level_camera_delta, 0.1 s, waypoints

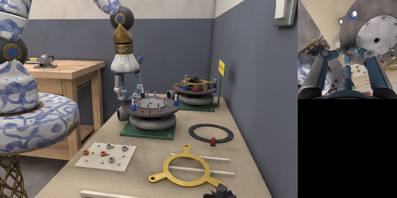R -73 212 741, 3 100 3, 47 1 -88, 10, tips 0 -12 146, 13 6 146, -11 7 146. Base. Camera 317, 0 28 96, 100 -1 0

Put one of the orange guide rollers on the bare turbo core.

R500506500500500500490t500505497i493497497m506497497 B500500500
